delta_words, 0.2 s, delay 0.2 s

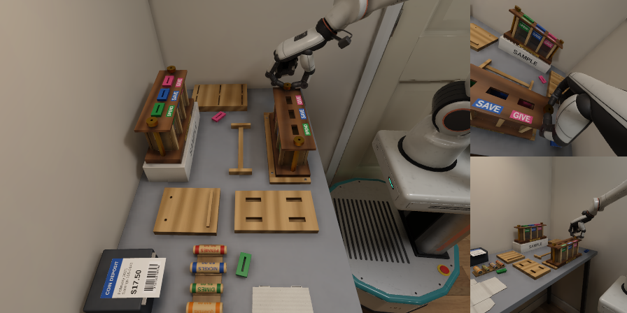R 158 486 753, -3 100 0, -98 -3 22, 9, tips 24 46 154, 25 88 156, 9 64 89, -14 60 80, -31 59 72. Base. Camera 620, -2 73 68, 100 3 0

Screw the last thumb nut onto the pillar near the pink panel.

R right 0 tipaway 1 cw 17 close 9t501510496i501492497m500500500r500500499l501500500 B500500500
